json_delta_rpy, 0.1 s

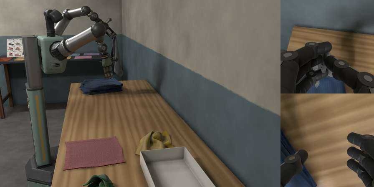R 454 -220 199, 24 -5 -97, -50 -86 -9, 60, tips 0 -39 145, 23 38 146, 0 38 146, -23 38 147. L 596 55 489, 69 -16 -71, -23 -97 -1, 2, tips 0 5 142, 23 -3 144, 0 -14 147, -23 -4 144. Base. Camera -278 -2178 674, 44 85 -29, 89 -46 0

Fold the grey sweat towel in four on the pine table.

{"right": {"position": {"x": 0.1, "y": 0.6, "z": 0.1}, "grip": 0.48}, "left": {"position": {"x": 0.2, "y": 0.6, "z": -0.1}, "grip": 0.00}, "base": {"forward": -1.0, "left": -2.4, "turn_left": -0.1}}
